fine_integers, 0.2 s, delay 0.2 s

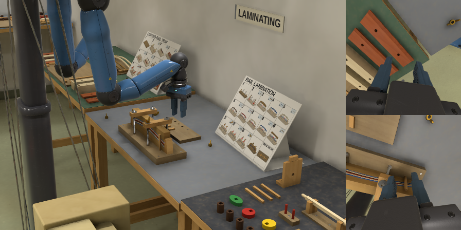R 435 -206 169, 1 0 -100, 48 -88 0, 32. L 336 431 197, 8 6 -99, -78 -62 -10, 44. Base. Camera -539 -1961 935, 44 82 -36, 88 -47 1
43498,-20649,16858,30421,7833,180,3176,33630,43145,19724,-27451,13309,-693,4406,0,0,0

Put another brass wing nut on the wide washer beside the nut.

50827,-22336,11274,29437,10914,21,3176,33672,43149,19702,-27454,13311,-681,4406,0,-2,-1
